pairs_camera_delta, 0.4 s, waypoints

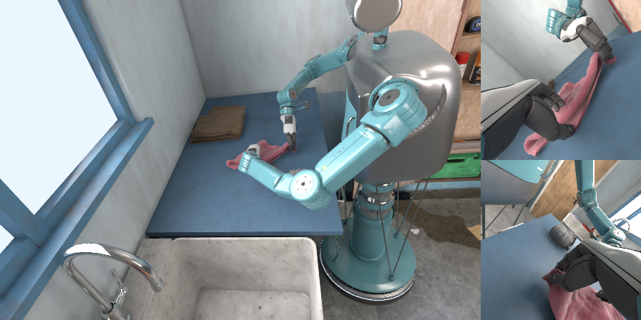R 226 -57 1234, 14 87 47, -19 49 -85, 0, tips 19 38 124, 21 54 126, 8 52 124. L 73 6 1218, 16 45 88, 5 88 -47, 39, tips 15 -20 124, 21 -74 125, 4 -75 125. Base. Camera 1634, -17 -78 -61

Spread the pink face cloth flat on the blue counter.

R: position x=-1 y=+1 z=-1 thumb thumb_x=+2 thumb_y=+38 thumb_z=-21 index index_x=-3 index_y=-28 index_z=-15 middle middle_x=-3 middle_y=-12 middle_z=-7 | L: position x=+2 y=+10 z=-8 rotation rx=-0.3 ry=-0.8 rz=-1.2 grip=+6 thumb thumb_x=+0 thumb_y=+5 thumb_z=+1 index index_x=+0 index_y=+0 index_z=+0 middle middle_x=+0 middle_y=+0 middle_z=+0 | base forward=+0 left=+1 turn_left=+0.0
